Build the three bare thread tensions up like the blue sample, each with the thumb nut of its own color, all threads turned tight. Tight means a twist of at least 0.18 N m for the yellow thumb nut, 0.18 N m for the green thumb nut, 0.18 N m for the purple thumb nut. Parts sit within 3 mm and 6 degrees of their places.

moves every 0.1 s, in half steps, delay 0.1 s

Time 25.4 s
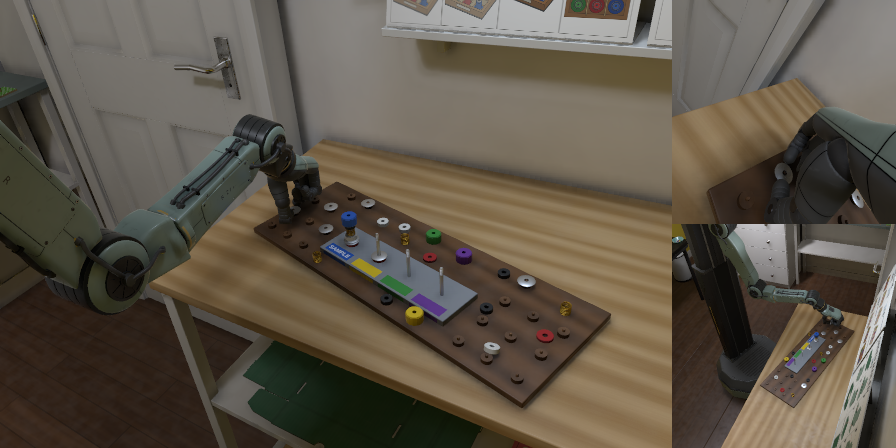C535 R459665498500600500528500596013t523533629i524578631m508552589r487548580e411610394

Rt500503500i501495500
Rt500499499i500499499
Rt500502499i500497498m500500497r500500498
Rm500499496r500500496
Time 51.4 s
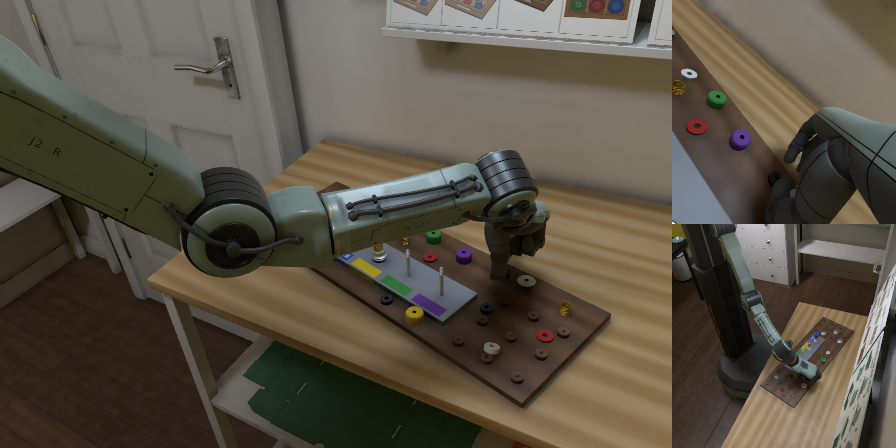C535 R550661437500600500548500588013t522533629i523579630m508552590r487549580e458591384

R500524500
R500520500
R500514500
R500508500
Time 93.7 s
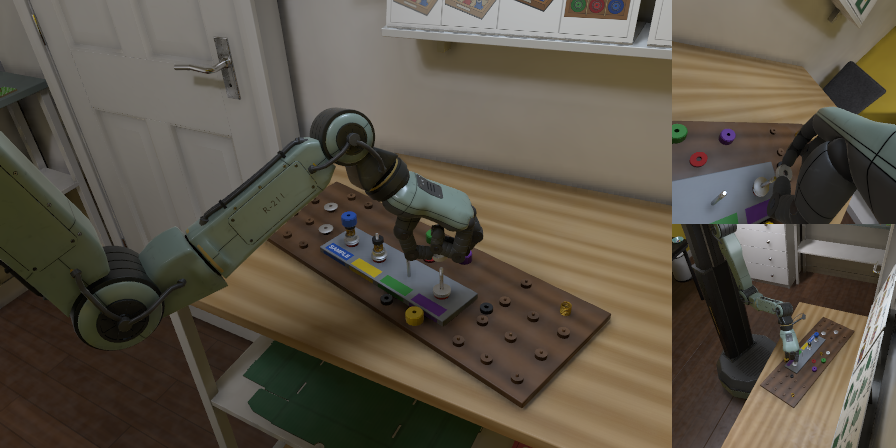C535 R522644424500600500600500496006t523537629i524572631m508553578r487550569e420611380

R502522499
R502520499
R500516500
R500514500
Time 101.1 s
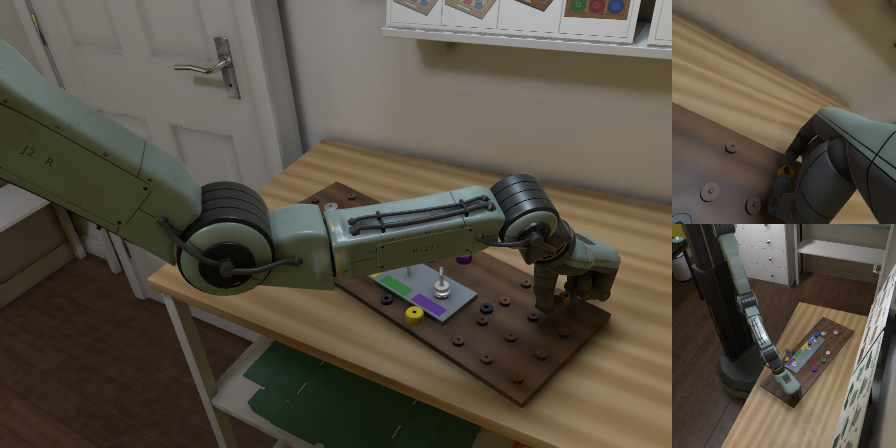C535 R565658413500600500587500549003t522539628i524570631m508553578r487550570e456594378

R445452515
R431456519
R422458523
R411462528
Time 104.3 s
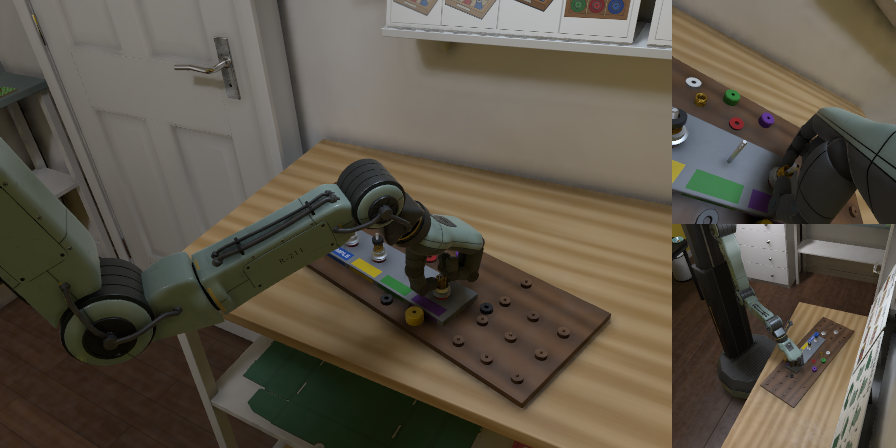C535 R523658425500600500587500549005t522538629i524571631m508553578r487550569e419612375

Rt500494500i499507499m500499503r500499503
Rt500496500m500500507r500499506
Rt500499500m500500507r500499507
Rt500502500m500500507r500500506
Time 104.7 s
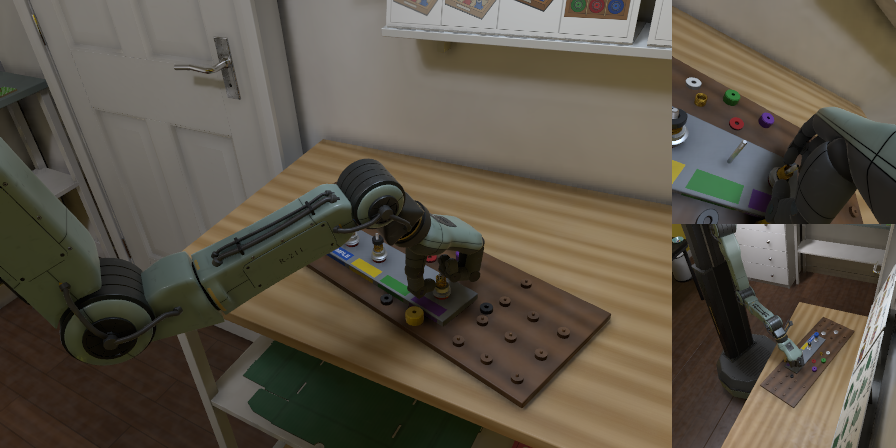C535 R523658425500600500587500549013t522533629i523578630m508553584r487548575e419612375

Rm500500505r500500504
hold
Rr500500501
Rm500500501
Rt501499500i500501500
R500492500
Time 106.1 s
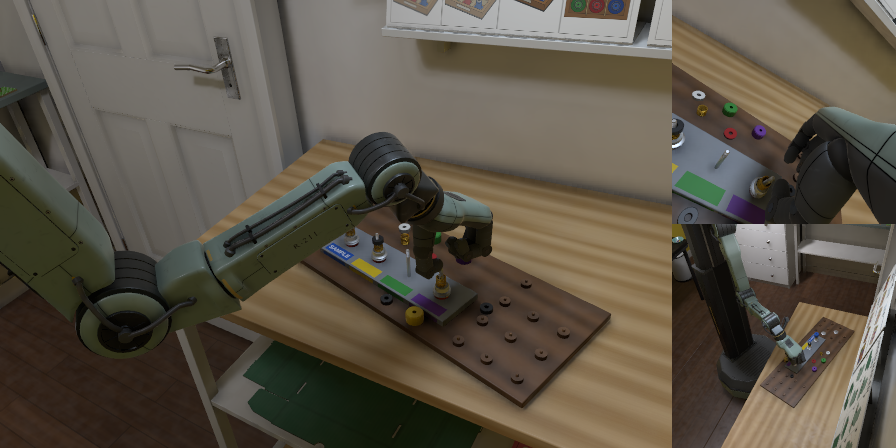C535 R526647424500600500577500564014t523533629i523579630m508552590r487549579e426610376

R543504489500438500500
R541512490500442500500
R537522490500448500500
R531528492500454500500
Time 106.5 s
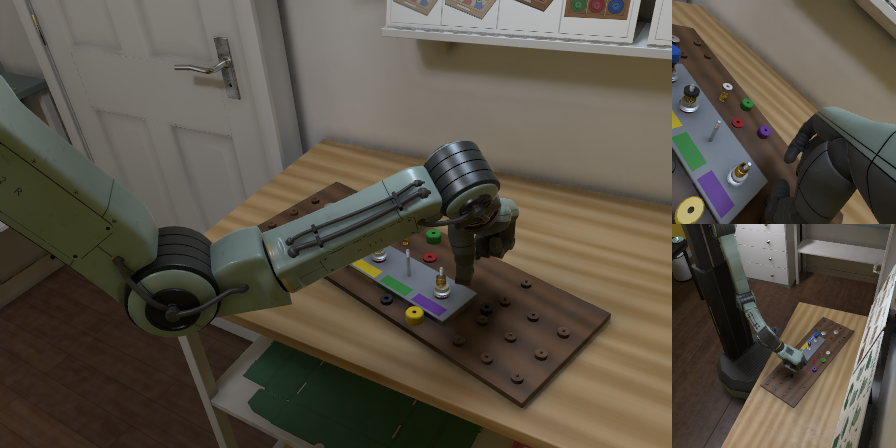C535 R535649422500600500542500591014t523533629i523579630m508552590r487549579e444602376

R526532492500462500500
R523536495502468499500
R518534495502472499500
R514526496500478500500
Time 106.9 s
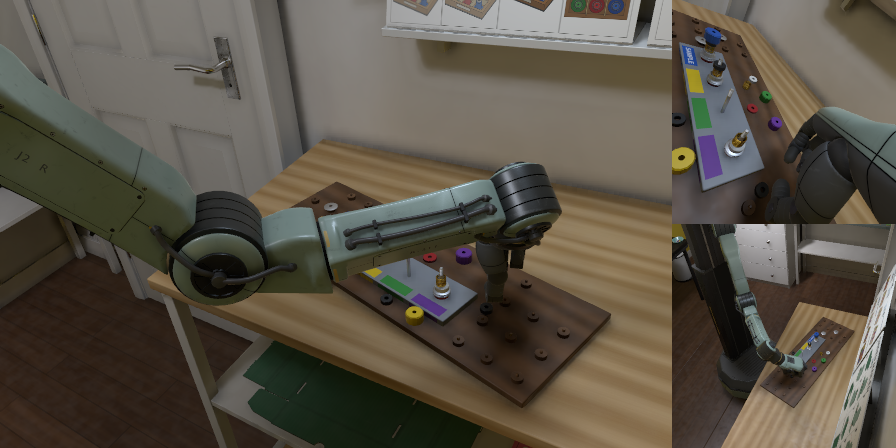C535 R541656421500600500513500599014t523533629i523579630m508552590r487549579e458592376

R509518499500486500500
R504508499
hold
hold
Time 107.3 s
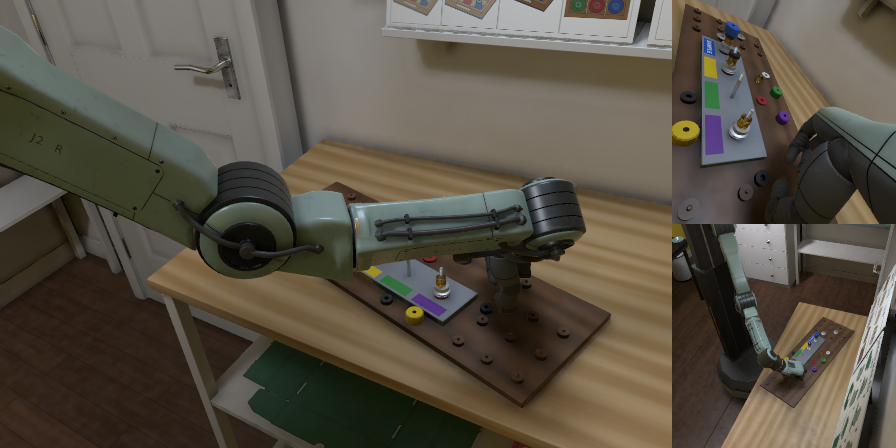C535 R544660420500600500501500600014t523533629i523579630m508552590r487549579e465586376

hold
R499510498
R499518498499500498500
R500522500
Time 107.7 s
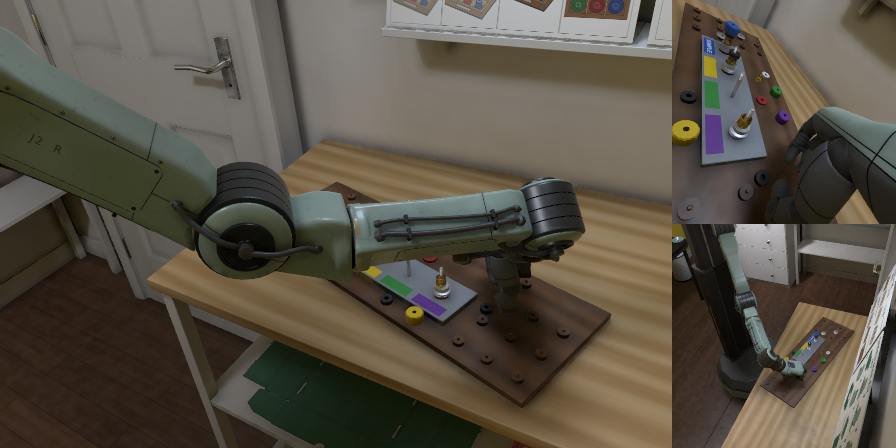C535 R544661420500600500501500600014t523533629i523579630m508552590r487549579e465586376

R498522501
R500516500
R500510500
R497504502
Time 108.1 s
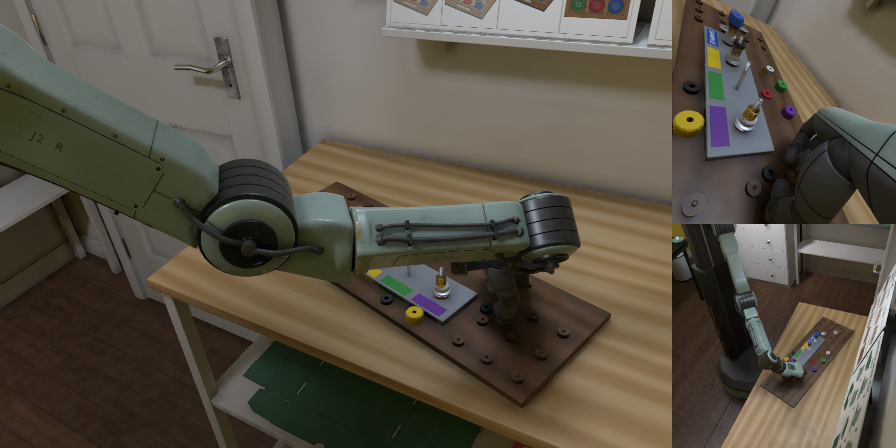C535 R544666420500600500501500600014t523533629i523579630m508552590r487549579e466585377

R492500506
R490500507
R490500507
R490500507
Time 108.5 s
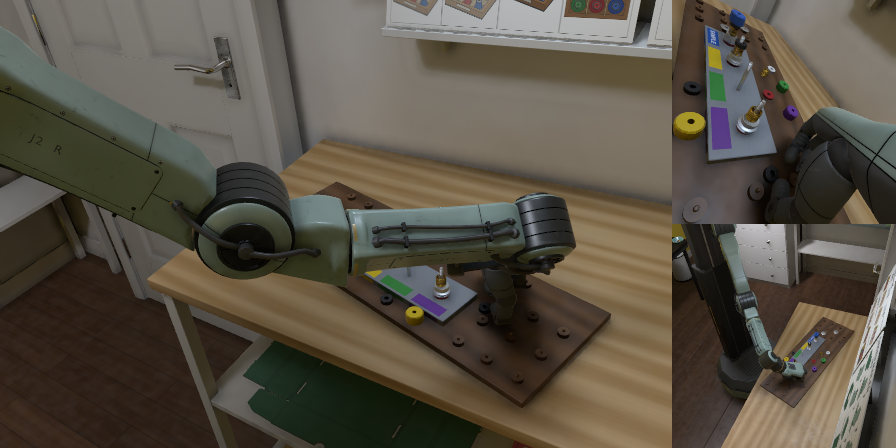C535 R542666421501600500501500600014t523533629i523579630m508552590r487549579e465587377

R493500507
R495500503
hold
R502496499
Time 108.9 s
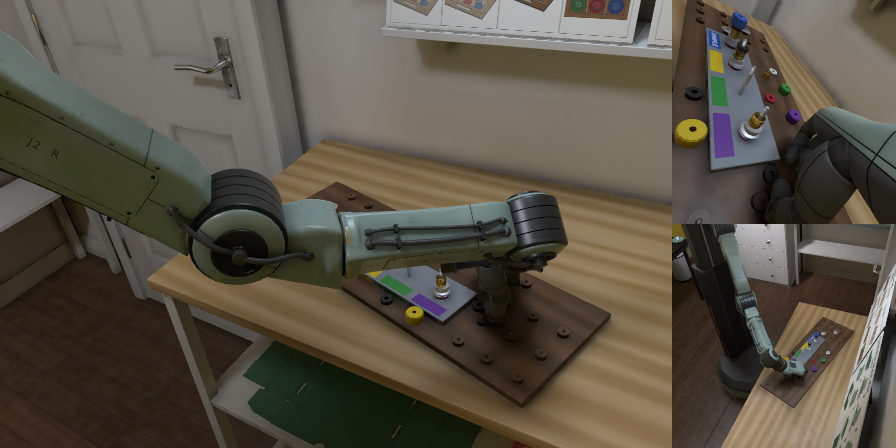C535 R541666422501600500501500600013t523533629i523579630m508552590r487549579e463588377

R505490497
R503478498500502500500
R499470498500508500500
R493474497500524500500
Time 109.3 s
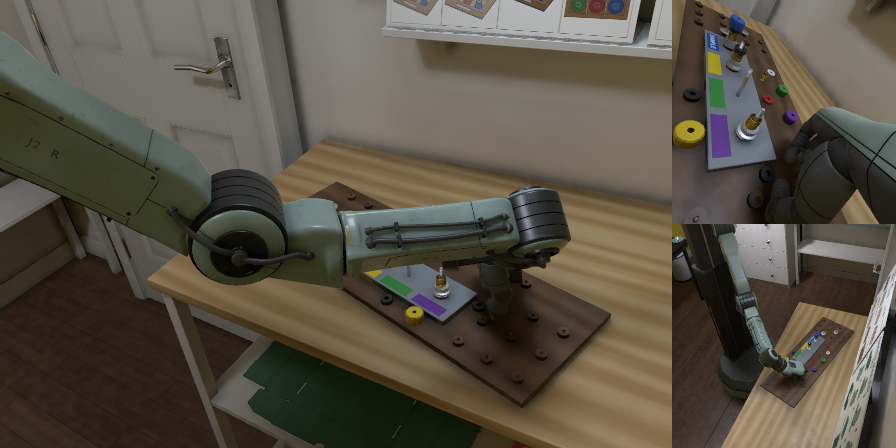C535 R541663422501600500502500600013t523533629i523579630m508552590r487549579e462589377

R491484494500542500500
R488492493500554500500
R488496493500562500500
R487500492500566500500
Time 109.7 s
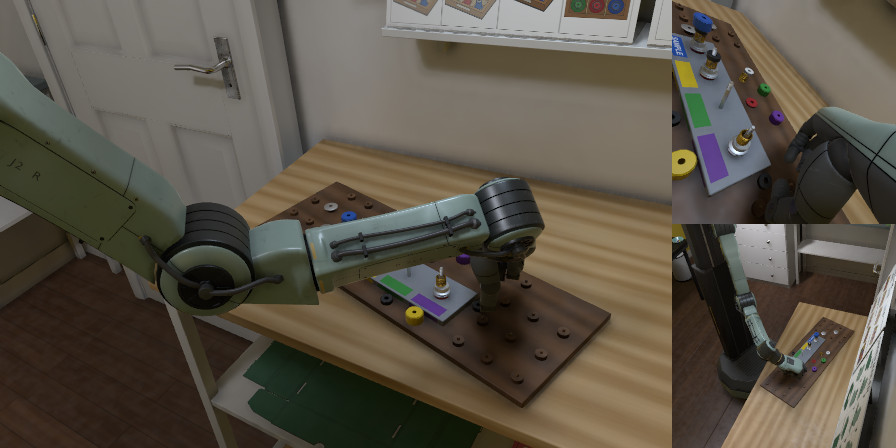C535 R540659420501600500530500595013t523533629i523579630m508552590r487549579e451598375

R487504492500564500500
R489506495500552500500
R493506497500536500500
R497504499499518498500
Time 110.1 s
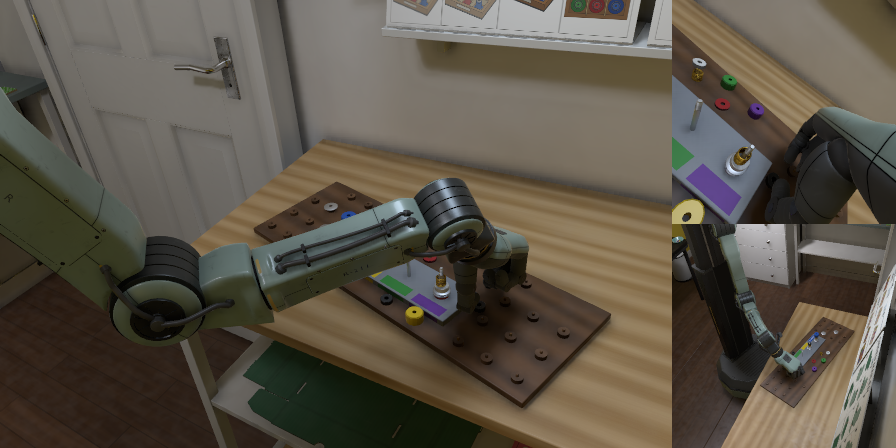C535 R537660419500600500569500572014t523533629i523579630m508552590r487549579e436606375

R499502498499506498500
hold
hold
R498510501
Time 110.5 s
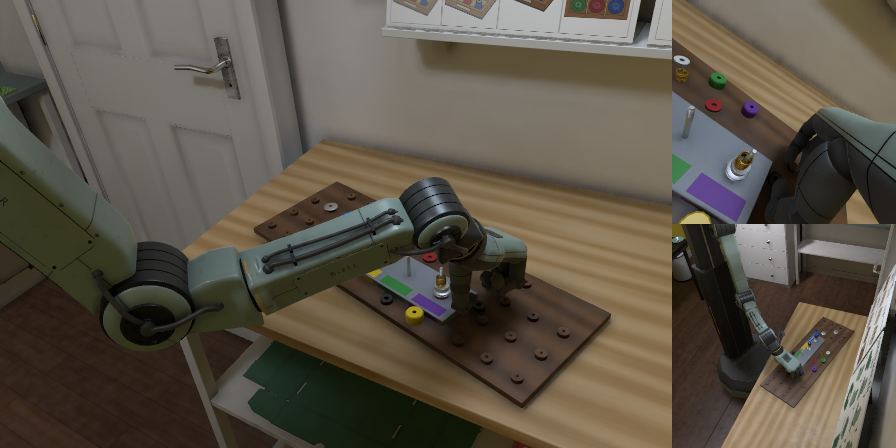C535 R537660418501600500575500566014t523533629i523579630m508552590r487549579e433607375

R498520501501500502500
R497524499
R499524498
R500520500
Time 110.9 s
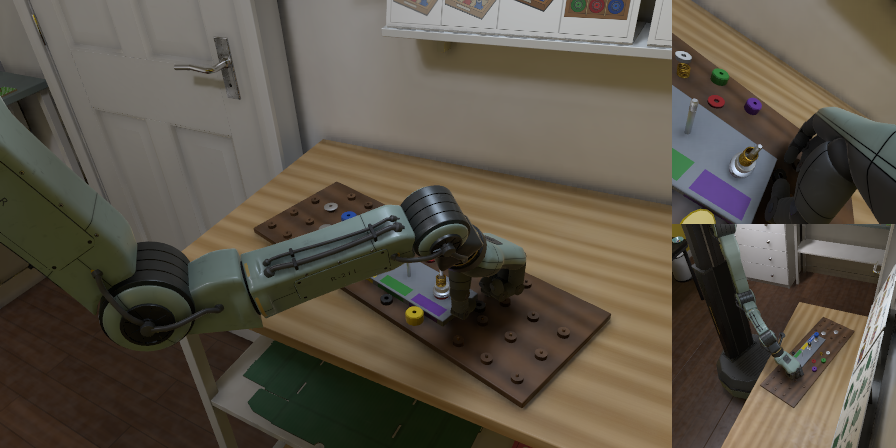C535 R536663419500600500575500566014t523533629i523579630m508552590r487549579e433607375

R500514500
hold
hold
Rt500502500i500500501
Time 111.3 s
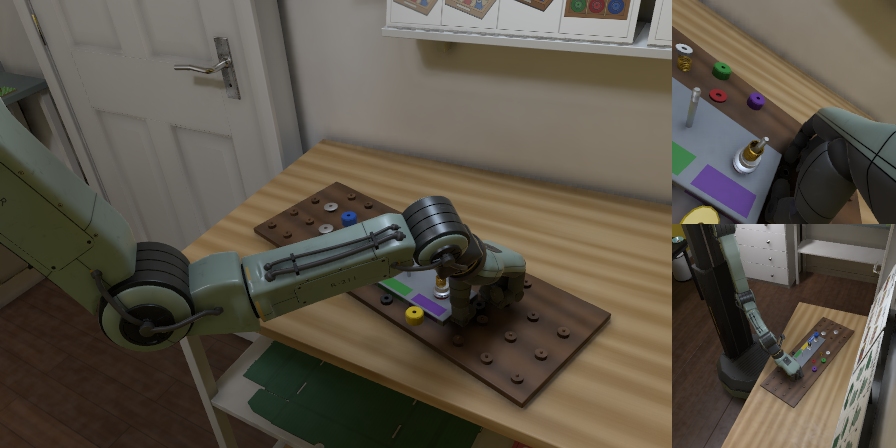C535 R536666419500600500575500566013t523533628i523579629m508552590r487549579e433607375

Rt500505500i500496501
hold
Ri500496501
R497506499i501496500
Rt500501500i501495500
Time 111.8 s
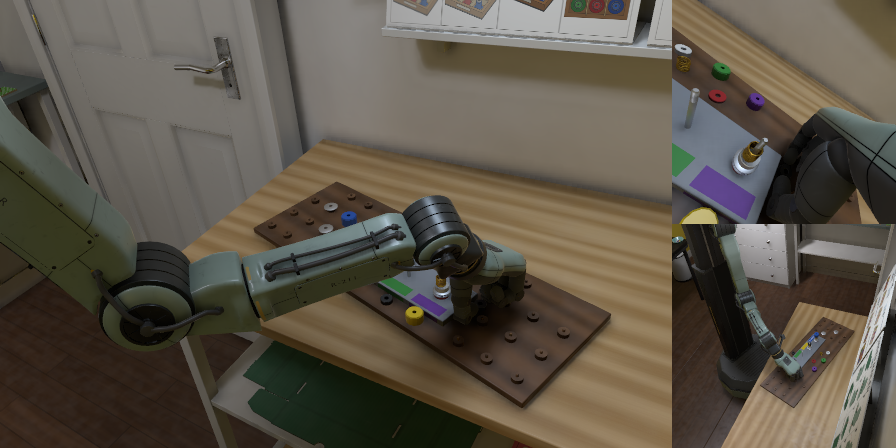C535 R537666419500600500575499566007t523538628i524576630m508552590r487549579e433607375

Rt499502500
Rt500499500i499500500
Rt500501499i500499499m500500497r500500498
Ri500498499m500499496r500500496
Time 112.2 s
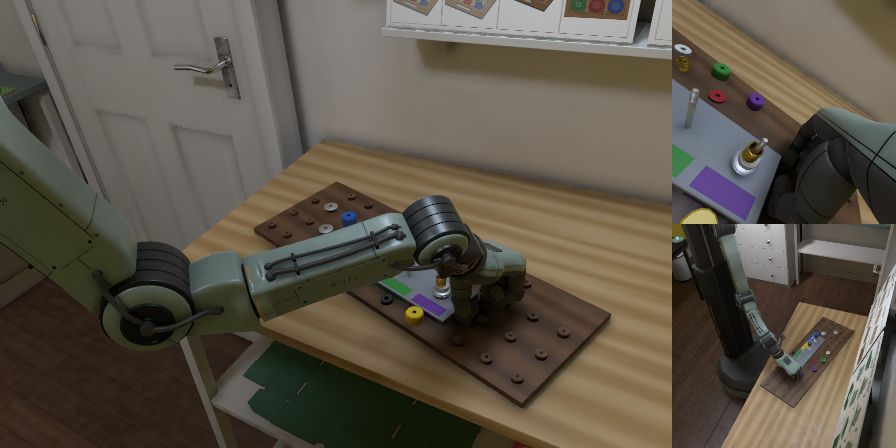C535 R537666419500600500575500566006t522538629i524574630m508552590r487549579e433607375

Rt500503499i500497500m500500496
Rm500500496r500500497
Rm500500496r500500497
Rm500500496r500500497
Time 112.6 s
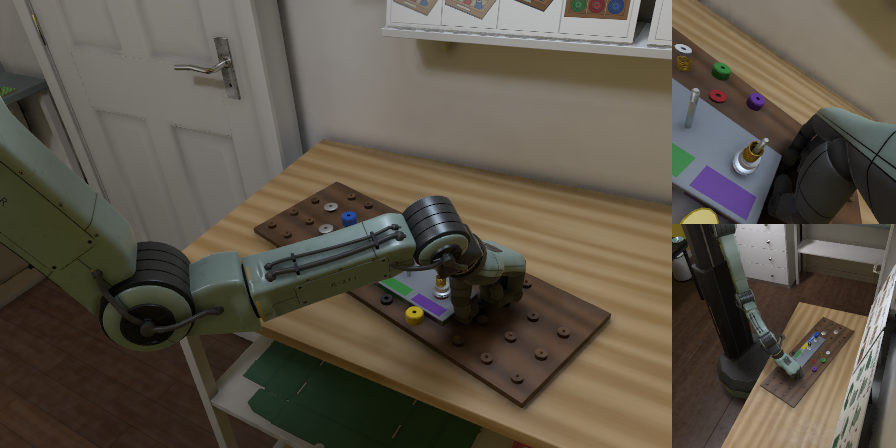C535 R537666419500600500575500566005t522539628i524574630m508552584r487549575e433607375

Ri501497499m500500496r500501497
Rr500501497
R496502498m500501498
R497500499t501502499m500501498r500501498
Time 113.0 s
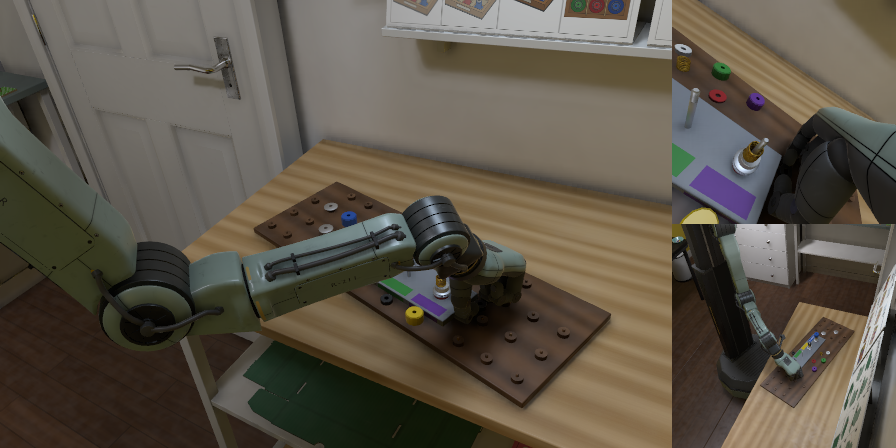C535 R537666419500600500575500566005t522539628i524573630m508552579r487549571e433607375

R499494498
R500488500
R500478500
R497468502
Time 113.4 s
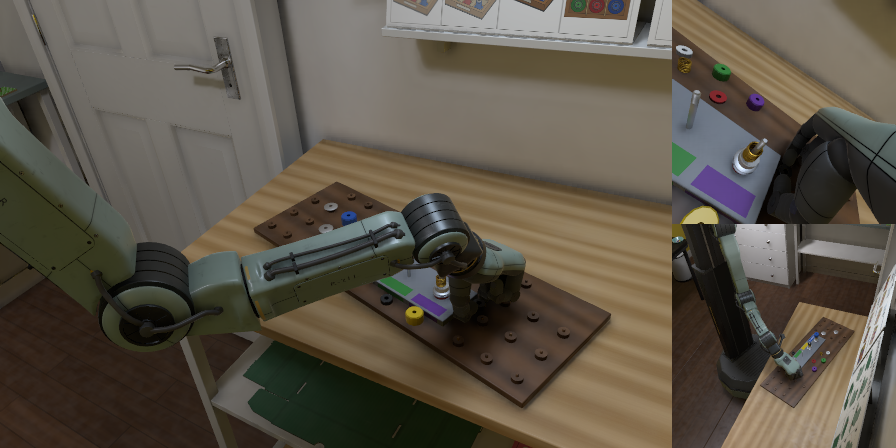C535 R536664419500600500575500566005t523539628i524573630m508553578r487550569e433607375

R487454506
R476446511
R468442517
R463444520
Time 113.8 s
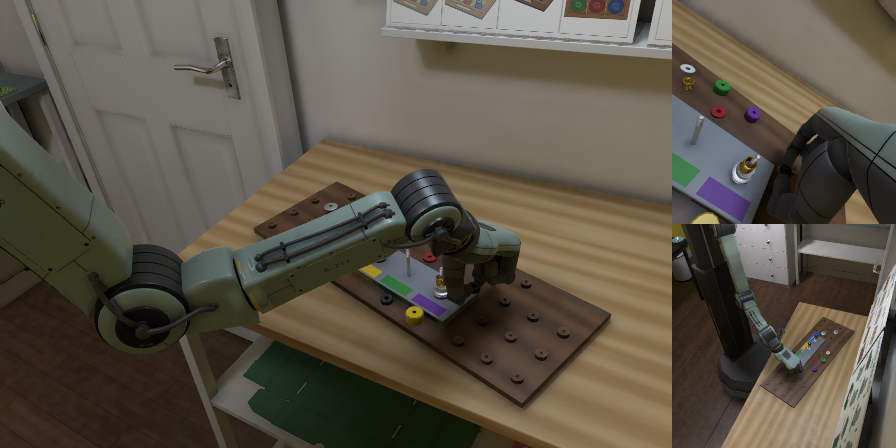C535 R533654420500600500575500566005t523539628i524573630m508553578r487550569e430609375

R462454518
R465464516
R473476513
R484486508
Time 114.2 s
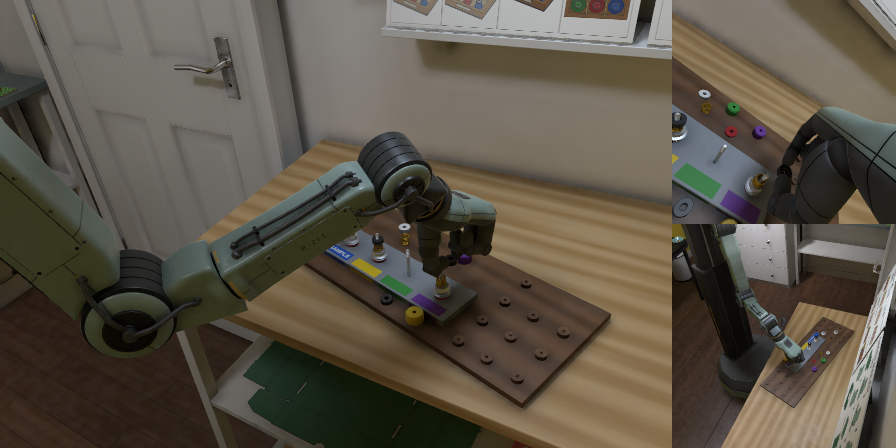C535 R525645424500600500575500566005t523539628i524573630m508553578r487550569e426610375

R493496504
R497504502
R500506500
hold
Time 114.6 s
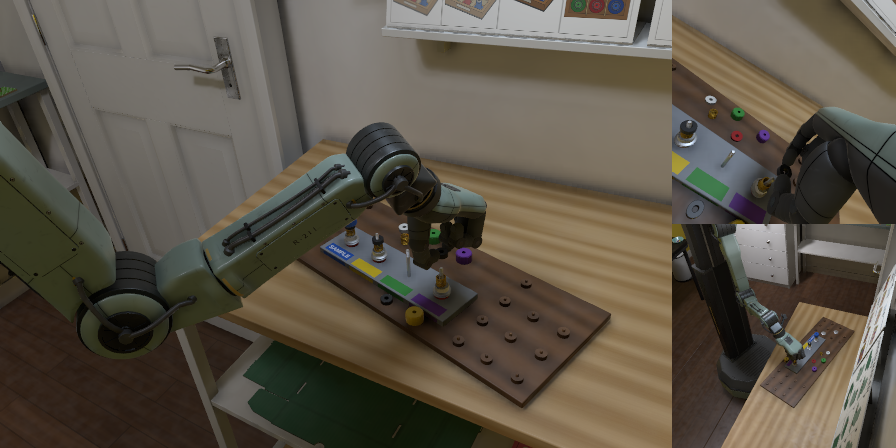C535 R523644425500600500575500566005t523539628i524573630m508553578r487550569e425610375

hold
hold
R498508501
R498516501
R497520499
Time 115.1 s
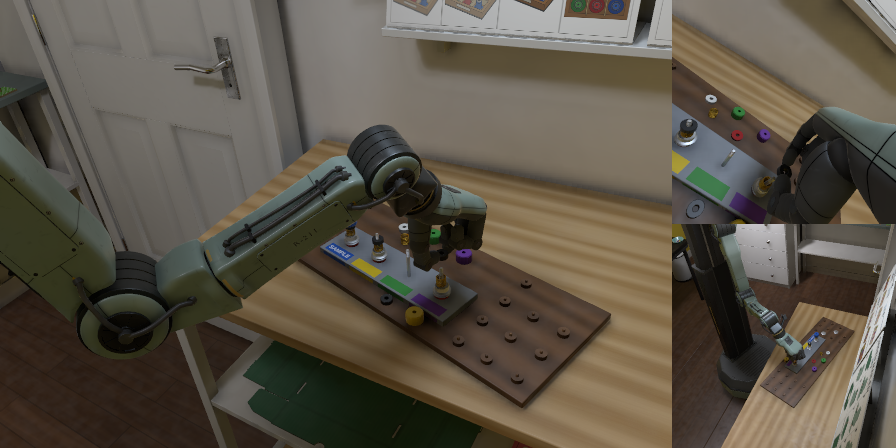C535 R523645425500600500575500566005t523539628i524573630m508553578r487550569e425610375

R497520499
R498518501
R500514500
R500514500
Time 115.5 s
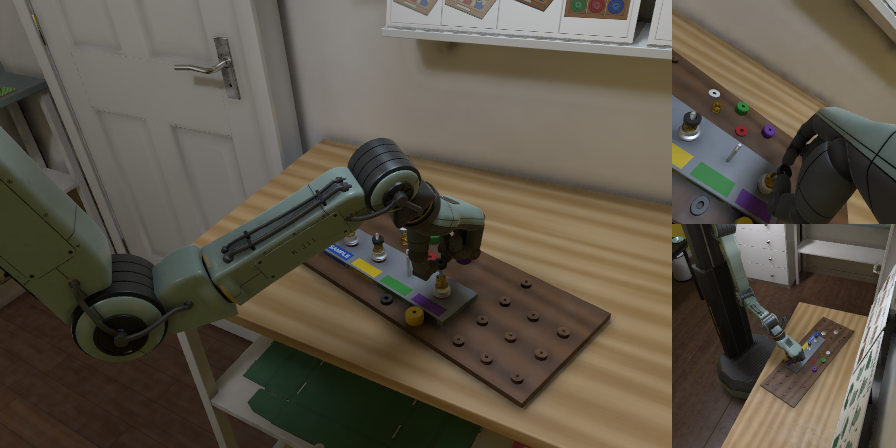C535 R523649425500600500575500566005t523539628i524573630m508553578r487550569e424611375

R500518500
R500518500
R500516500
Rt500501500i500499500
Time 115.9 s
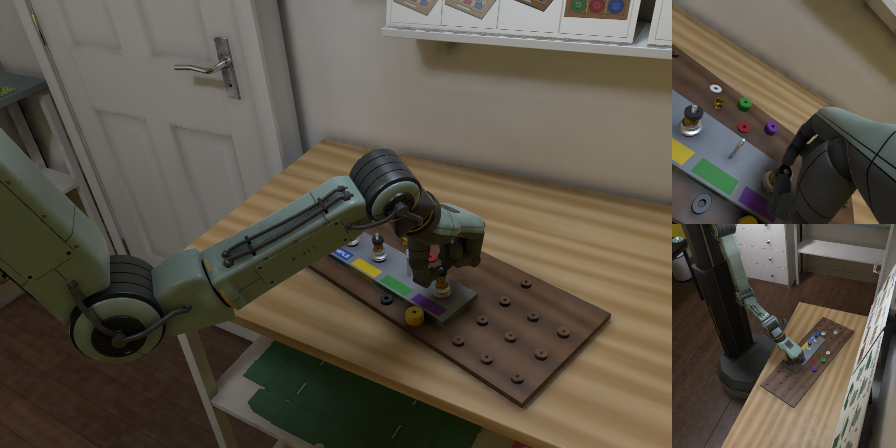C535 R523653425500600500575500566005t523539628i524573630m508553578r487550569e423611375

R500502500t500499500i500501500
hold
Rt500499500i500501500
Rt500499500i500501500
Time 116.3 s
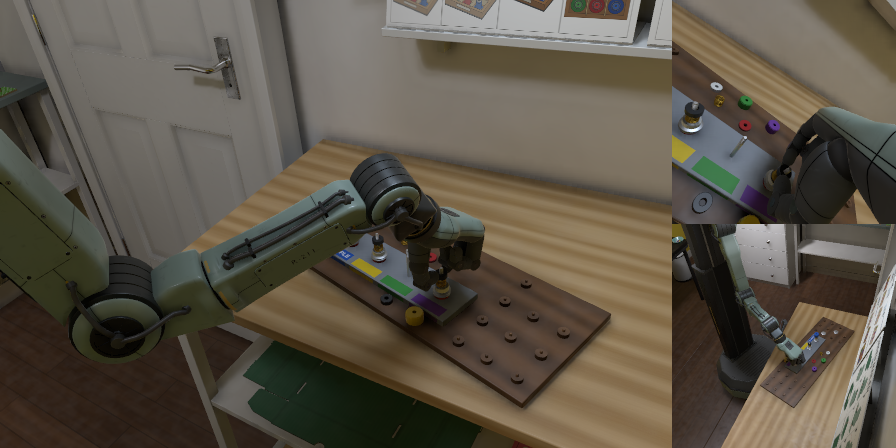C535 R523654425500600500575500566007t523538628i524574630m508553578r487550569e423611375

Rt500497500i500503500
Rt500496500
Ri499503500m500499505r500499505
Ri499502500m500499508r500499507
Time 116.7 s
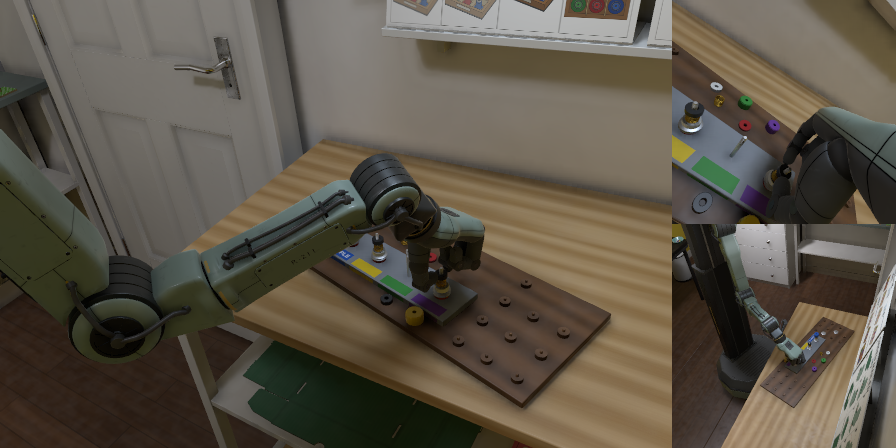C535 R523654425500600500575500566011t523535628i524577630m508553578r487550569e423611375

Ri499502500m500499508r500499507
Rm500500506r500499505
Rm500500504r500499503
Rr500500502
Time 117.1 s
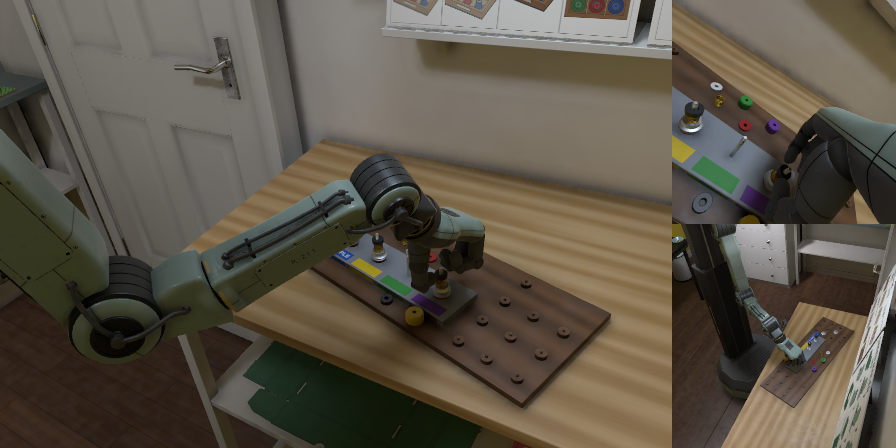C535 R523654425500600500575500566013t523533628i523579630m508552587r487549577e423611375

Rr500500501
Rt500498500i500502500r500500501
R501492502500498500500
R501480504500494500500i500501500
R500466514500482500500
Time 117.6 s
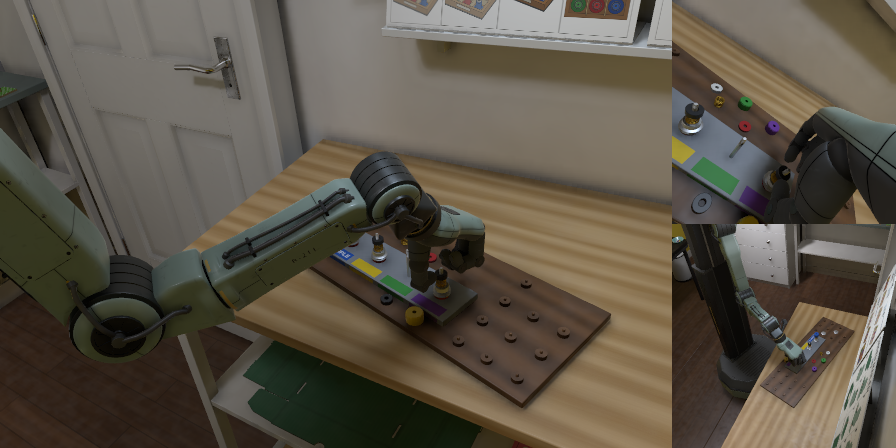C535 R523652425500600500574500567016t523532628i523581630m508552589r487548580e423611375

R498460526500468500500
R497470538500452500500
R499484549500438500500
R499496553501432502500
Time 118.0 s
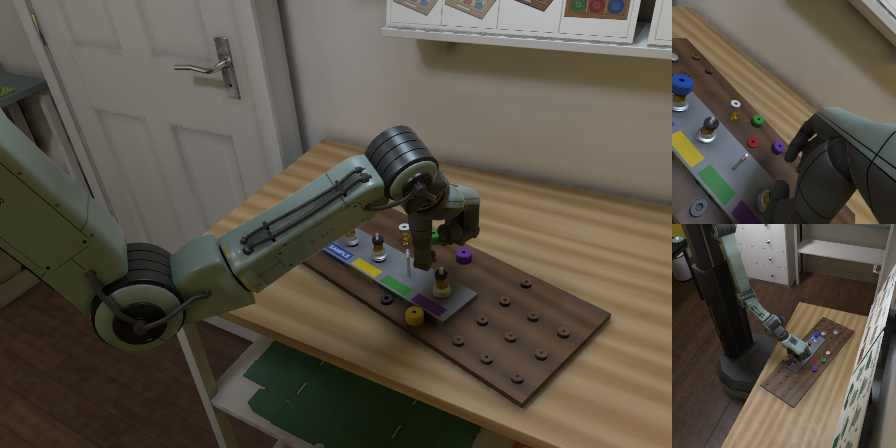C535 R522646432501600500552500585016t523532628i523581630m508552589r487548580e429609377

R499504556501430502500
R496516553501434502500
R497528550500438500500
R497538543500446500500
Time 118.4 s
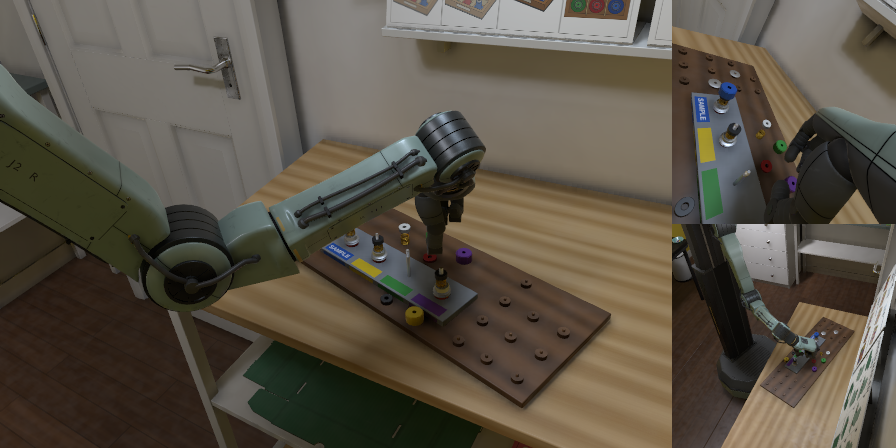C535 R522648443500600500504500600016t523532628i523581630m508552589r487548580e444601383

R499544534501456502500
R500546529501462502500
R499536524502470499500
R499526517502478499500
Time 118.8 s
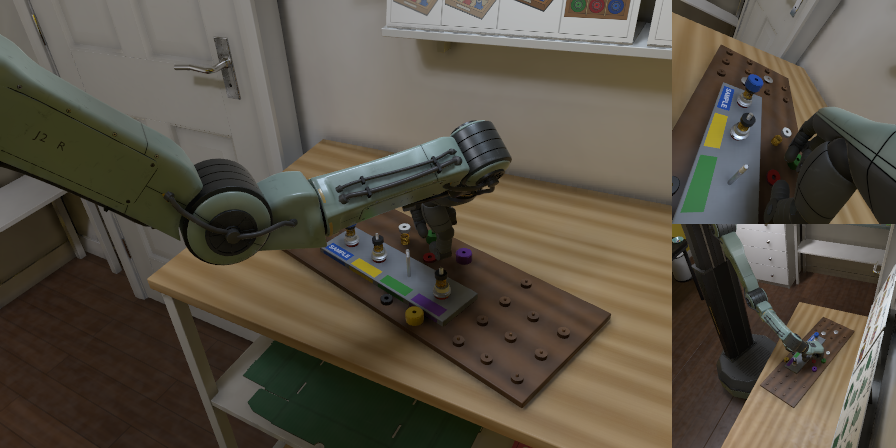C535 R521657451499600500470500596016t523532628i523581630m508552589r487548580e456591390

R498516508500488500500
hold
hold
R500506500
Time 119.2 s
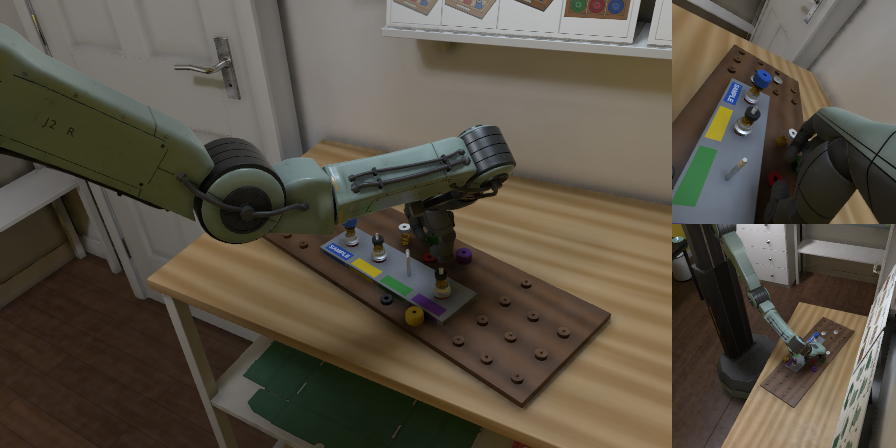C535 R521660453500600500463500593016t523532628i523581630m508552589r487548580e460587393

R502516499502502499500
R502520499
R502520499
R500516500
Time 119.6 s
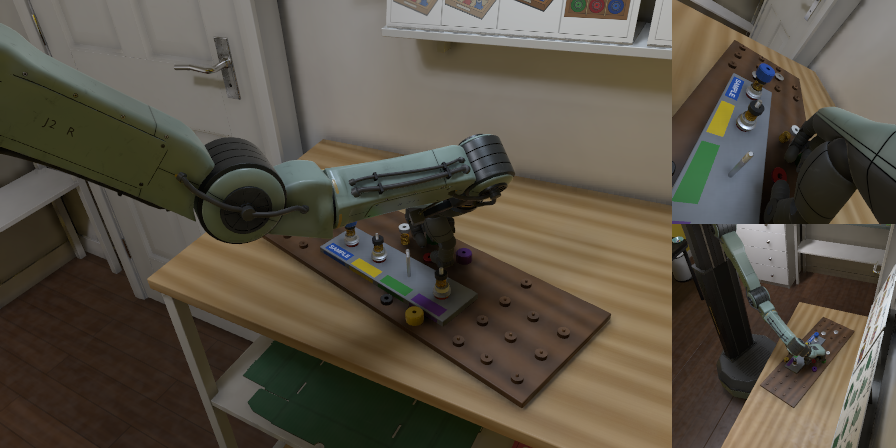C535 R522664452500600501464499593016t523532628i523581630m508552589r487548580e461586393

R500512500
hold
hold
Rt500501500i500499500
Rt499504500i500495500
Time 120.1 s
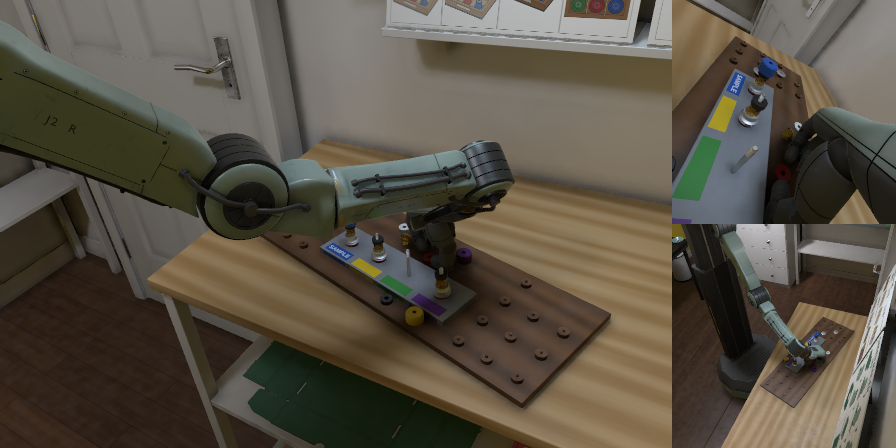C535 R522666452500600501464499593016t523532628i523581630m508552589r487548580e461585393

hold
Rt500504500i501495500
Ri500495500
Ri500495500
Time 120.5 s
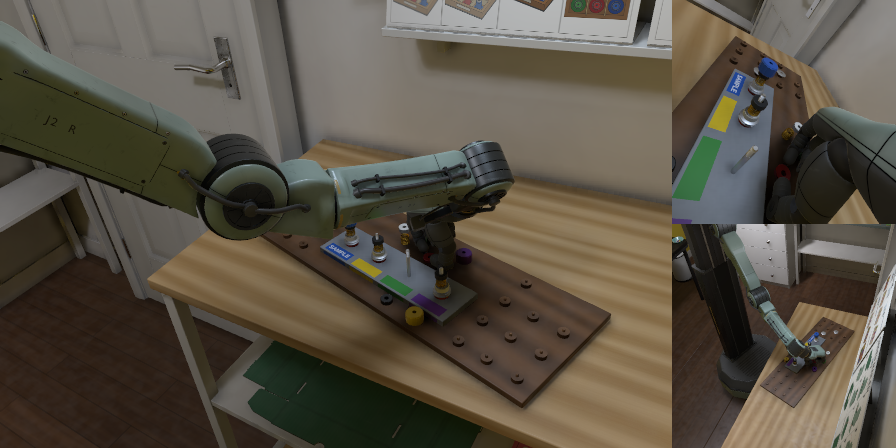C535 R522666452500600501464499593008t522536628i524574630m508552589r487548580e461585393

Rt500502500i501495500
Rt500499500i500499500
Rt500502499i500498498m500500497r500500497
Rm500500496r500500496
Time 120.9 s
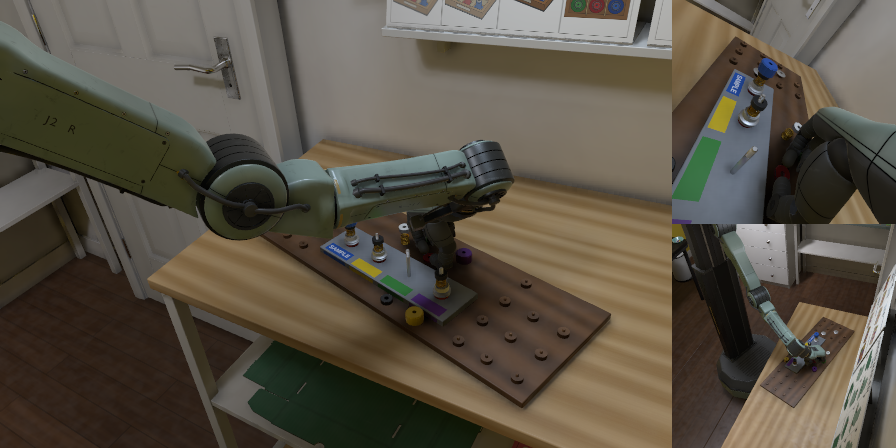C535 R522665453500600501464499593007t522536629i524573631m508552589r487548580e461585393

Rt500504499i500496499m500500496
R500496500m500500496r500500497
R500492500m500500496r500500497
R500486500t501504498i501496498m500500496r500500497
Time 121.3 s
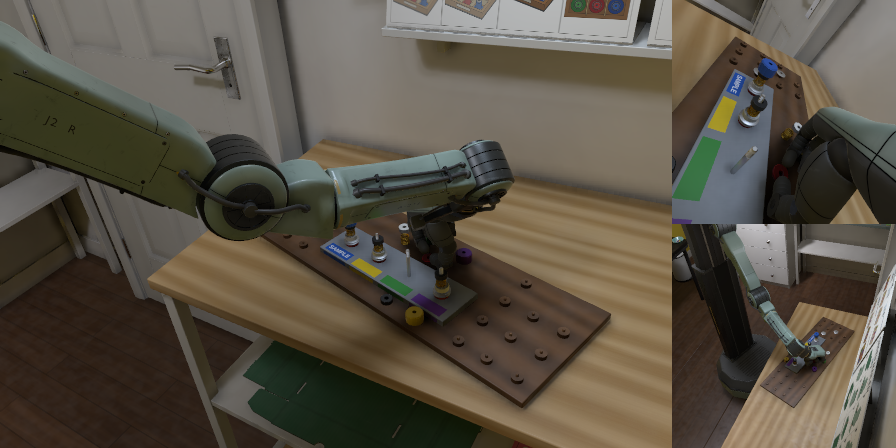C535 R522665452500600501464499593006t522537629i524572631m508552583r487548575e461586393

R499484498t501505498m500500496r500501497
R500488500m500501497r500501497
hold
Rm500501499r500501498
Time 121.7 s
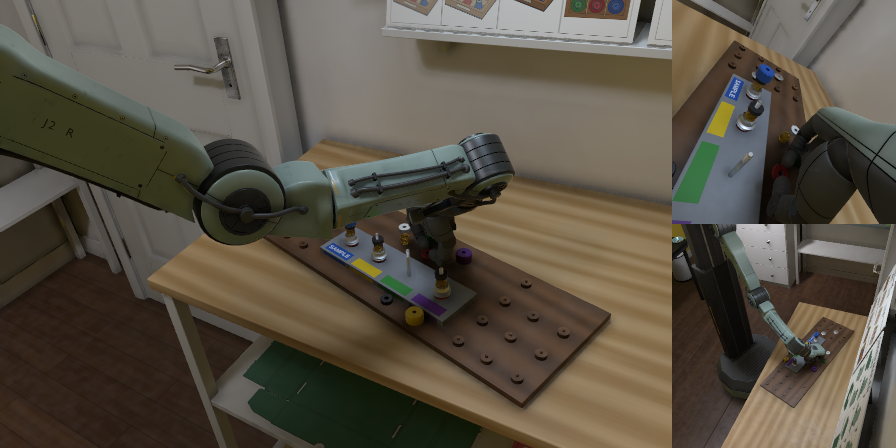C535 R522662452500600501464499593006t523537629i524572631m508553578r487549571e460587393

hold
R499498498
R498490497
R497480495500504500500
R490468488500512500500
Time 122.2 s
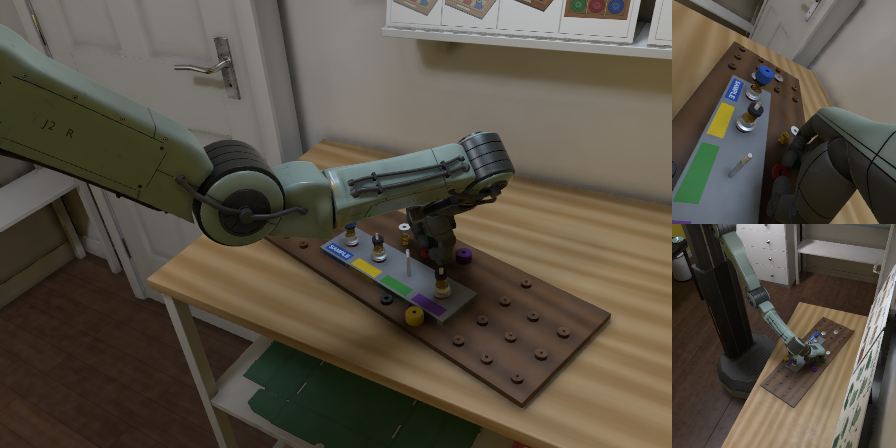C535 R521661452500600501464499593007t523537629i524572631m508553578r487550569e459587393

R484462479500516500500
R482460476500518500500
R480458473498522501500
R475456466498526501500
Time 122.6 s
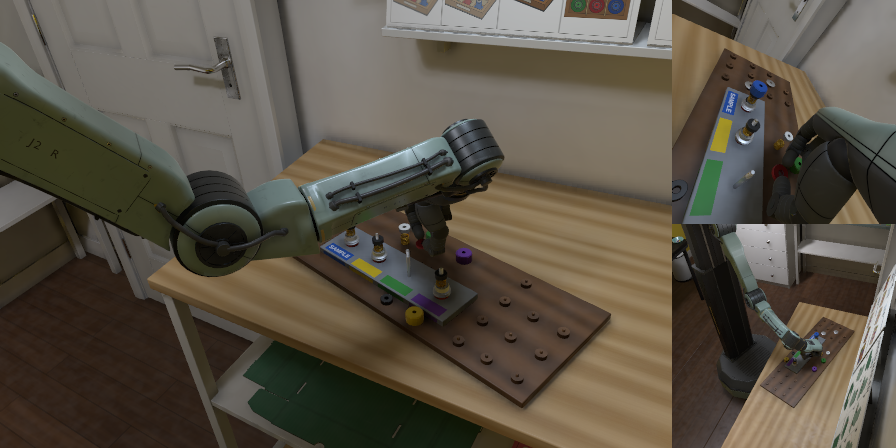C535 R519653448501600501474499597007t523537629i524572631m508553578r487550569e451595388

R471454464500530500500
R473462467501528502500
R480474473499522503500
R489490483498514501500
